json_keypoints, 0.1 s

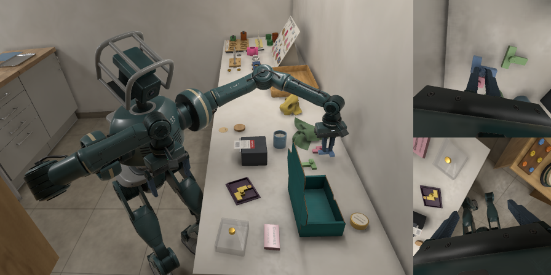R 352 -103 244, 0 0 -100, 0 -100 0, 110. L 483 562 61, 1 0 -100, -66 -75 -1, 15. Base. Camera 952 -368 851, -67 47 -58, 63 77 -11
{"right": {"points": [352.5, -102.9, 364.2, 352.4, -37.8, 244.2, 352.4, -167.8, 244.2]}, "left": {"points": [482.5, 561.7, 180.7, 471.5, 549.0, 60.6, 494.9, 575.4, 60.8]}, "base": [0.0, 0.0, 0.000]}

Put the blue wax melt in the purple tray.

{"right": {"points": [352.3, -103.0, 364.3, 352.2, -37.9, 244.3, 352.2, -167.9, 244.2]}, "left": {"points": [460.8, 527.1, 222.7, 451.6, 515.6, 102.6, 471.5, 539.7, 102.8]}, "base": [-0.1, 0.0, 0.000]}
